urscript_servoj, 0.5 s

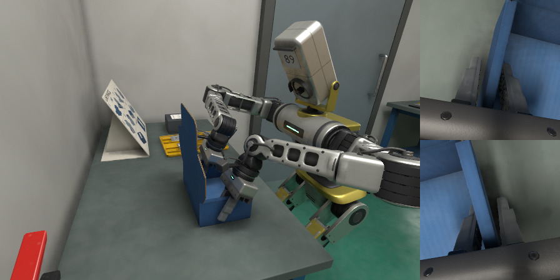R joints 105 13 -99 99 -100 88 -92, 467 -16 821, 38 -12 -91, -7 -99 11, 19. L joints 116 54 -111 121 76 -73 69, 469 213 836, 48 3 -88, 1 -100 -3, 22. Torso joints 218. Base. Camera 661 690 1269, -29 -87 -39, -95 30 3
servoj([1.8303, 0.2328, -1.7293, 1.7209, -1.7407, 1.5287, -1.6059]) # right
rq_move(212) # right
servoj([2.0245, 0.9459, -1.9329, 2.1084, 1.3257, -1.2772, 1.1999]) # left
rq_move(203) # left
set_torso([0.218])
set_base([0.000, 0.000, 0.0000])

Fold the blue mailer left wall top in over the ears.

servoj([1.8227, 0.2313, -1.7466, 1.7325, -1.7656, 1.5189, -1.5895]) # right
servoj([2.0169, 0.9102, -1.9299, 2.0509, 1.3883, -1.3113, 1.1570]) # left
set_base([0.000, 0.000, -0.0001])
